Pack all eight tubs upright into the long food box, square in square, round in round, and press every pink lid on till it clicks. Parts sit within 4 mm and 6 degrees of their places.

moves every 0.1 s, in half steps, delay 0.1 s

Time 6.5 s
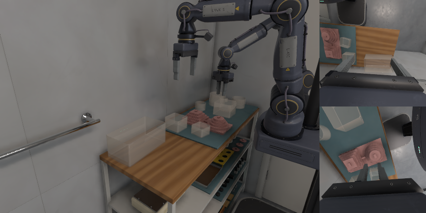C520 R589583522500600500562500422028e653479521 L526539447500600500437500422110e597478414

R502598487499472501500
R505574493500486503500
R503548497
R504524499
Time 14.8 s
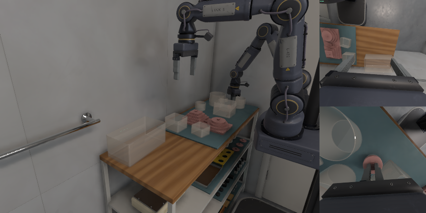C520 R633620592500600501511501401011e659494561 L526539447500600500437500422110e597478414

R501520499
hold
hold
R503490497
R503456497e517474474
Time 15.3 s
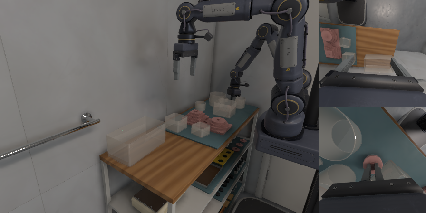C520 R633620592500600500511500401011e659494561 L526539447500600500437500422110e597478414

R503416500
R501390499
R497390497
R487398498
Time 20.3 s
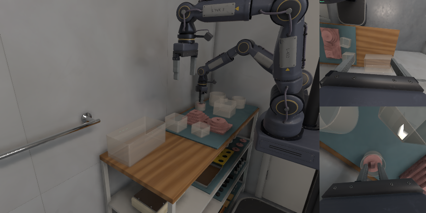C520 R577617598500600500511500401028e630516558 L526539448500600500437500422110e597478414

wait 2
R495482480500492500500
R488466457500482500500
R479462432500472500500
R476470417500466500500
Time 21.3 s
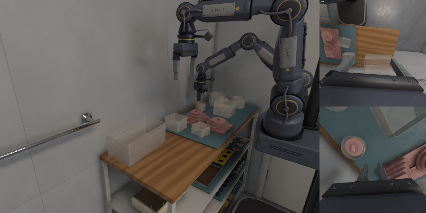C520 R570608576500600500542500409028e629507548 L526539447500600500437500422110e597478414

R472488409500464500500
R473490411500464500500e484494458
R474492415500464500500
R477494424500468500500
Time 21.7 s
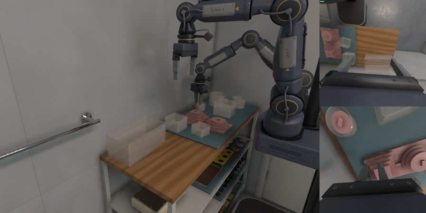C520 R563606558500600500564500423028e627505540 L526539447500600500437500422110e597478414

R482498441499476501500
R489502461499484501500
R497502481500492500500
R500500494500496500500
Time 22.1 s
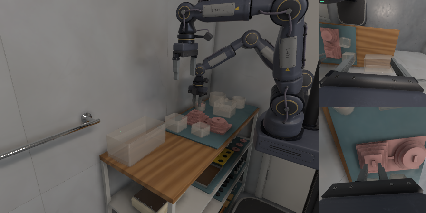C520 R559606545500600500577500436028e625505535 L526539447500600500437500422110e597478414

hold
hold
R503514500
R503528500
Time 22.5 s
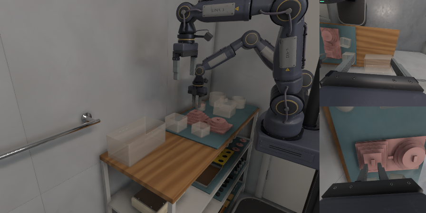C520 R559606544500600500578500438028e624505535 L526539447500600500437500422110e597478414

R504532499
R503528500
R503518500
R503508500
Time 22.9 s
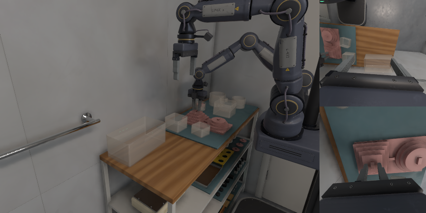C520 R559612544500600500578500437028e622508535 L526539447500600500437500422110e597478414

R503502500
hold
hold
R503498500500500500472
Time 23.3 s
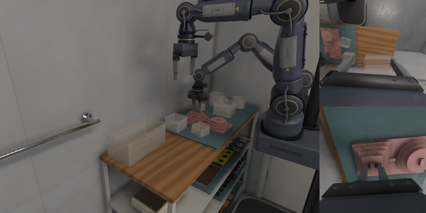C520 R559614544500600500578500437028e622509535 L526539447500600500437500422110e597478414

hold
hold
hold
hold
hold
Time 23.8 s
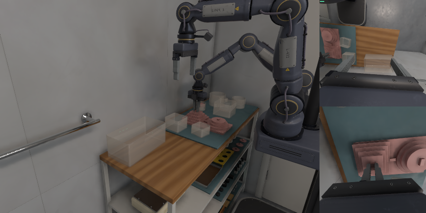C520 R559614544500600500578500437011e622509535 L526539447500600500437500422110e597478414

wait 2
R508468509500506500500
R514440522500512500500
R530430548499528501500
R547440573500542500500
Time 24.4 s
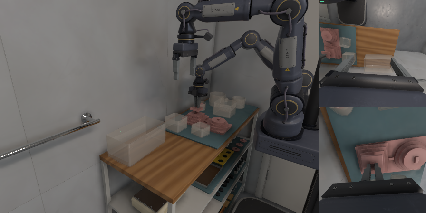C520 R561606547500600500574500433011e625505536 L526539447500600500437500422110e597478414

R556458592500552500500
R560474596500556500500
R560488596500556500500
R562494601500558500500e523494528
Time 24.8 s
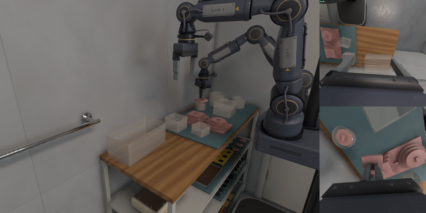C520 R572598566500600500543500410011e634498541 L526539448500600500437500422110e597478414

R560498599500556500500
R560500599500556500500
R562500598500558500500
R563500599500558500500
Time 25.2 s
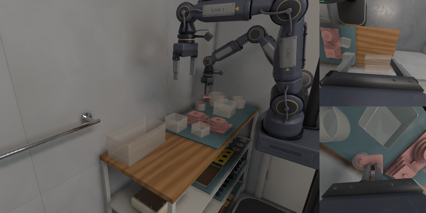C520 R584598587500600500503500400011e639498548 L526539448500600500437500422110e597478414

R562500601500558500500
R563500602501558499500
R562500598500558500500
R562500601500558500500
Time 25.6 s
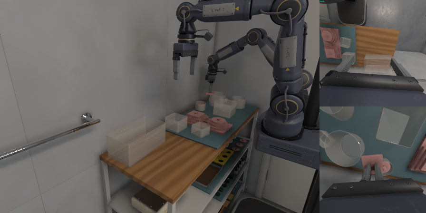C520 R597598608500600500462500408011e642501556 L526539448500600500437500422110e597478414

R562500601500556500500
R560500599501558501500
R560500596503558500500
R560498596501556499500
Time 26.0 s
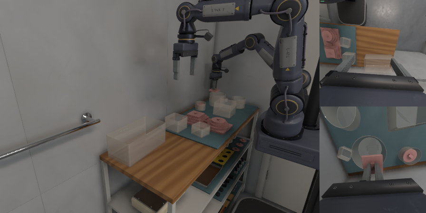C520 R610599629500600500427500432011e645507565 L526539448500600500437500422110e597478414

R560502596500556500500
R558510593501554501500
R547534576501542501500
R532556550501528501500
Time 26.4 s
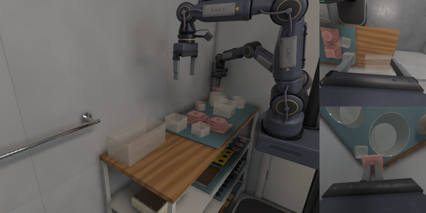C520 R622600649500600500406500465011e648520577 L526539448500600500437500422110e597478414

R514558522500514500500
R505546506
R503528497
hold
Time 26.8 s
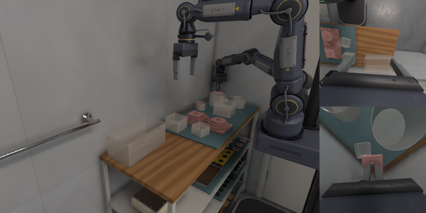C520 R624611654500600500403500474011e650531582 L526539448500600500438500422110e597478414

R503500500501500501500
hold
hold
R512494489503500497500e491480487
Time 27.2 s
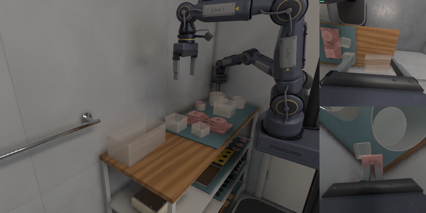C520 R624612654500600501403500474011e649532582 L526539448500600500437500422110e597478414

R521492478509500495500e486450472
R531496466515500492500e484430458
R539506457519500491500e482428454
R537516461516500491500
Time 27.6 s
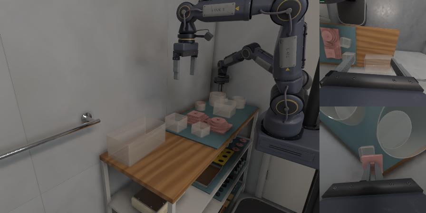C520 R629612649504600508403506475011e647523577 L526539448500600500437500422110e597478414

R525520472512500492500
R513522485
R506520495
R506512503
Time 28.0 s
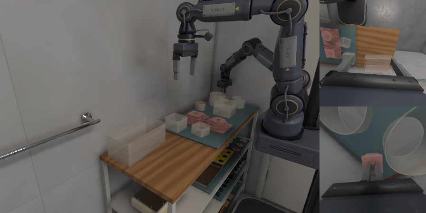C520 R633616644509598515404512475011e645515571 L526539448500600500437500422110e597478414

R507506507
R507500507
R507500507499500501500
R505502506491500505500
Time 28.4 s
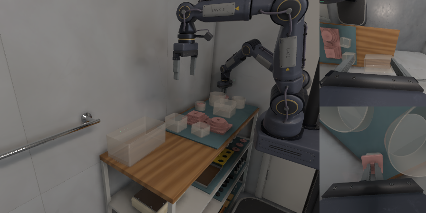C520 R634618646509599515404512475011e645517573 L526539448500600500437500422110e597478414

R504506504482500510500
R503506503480500513500
R503508500482500510500
R503510500490500507500
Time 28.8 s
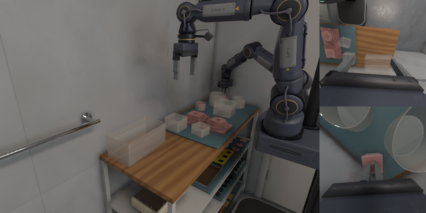C520 R635619647502600504403503475011e650521578 L526539448500600500437500422110e597478414

R504518502
R507522502
R508522500
R510520502
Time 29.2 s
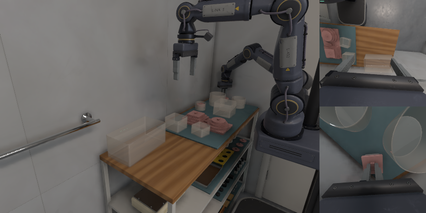C520 R634621646501600502403501474011e650523579 L526539447500600500438500422110e597478414

hold
hold
R510488502
R510456502
R510414505
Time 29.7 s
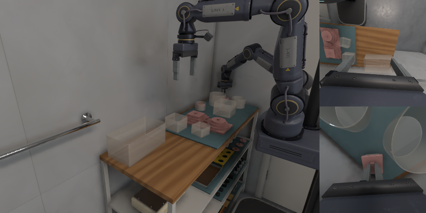C520 R634621646501600501403501474011e651524580 L526539447500600500438500422110e597478414

R510382505
R508376500
R503386492500498500500
R486418464500496500500
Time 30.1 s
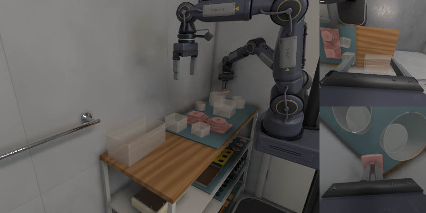C520 R634601646500600501403500475011e654513575 L526539447500600500437500422110e597478414

R465452435499494501500e487448450
R452480411500490500500
R450494403500490500500
R447500397499490499500
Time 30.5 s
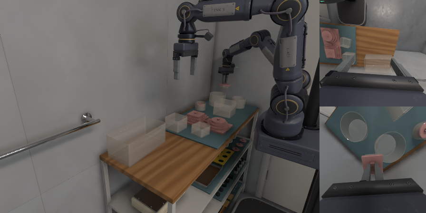C520 R628590635499600501404500470011e653502566 L526539448500600500437500422110e597478414

R447502400499492499500
R448502401500490500500
R448502401500490500500
R448500401500490500500
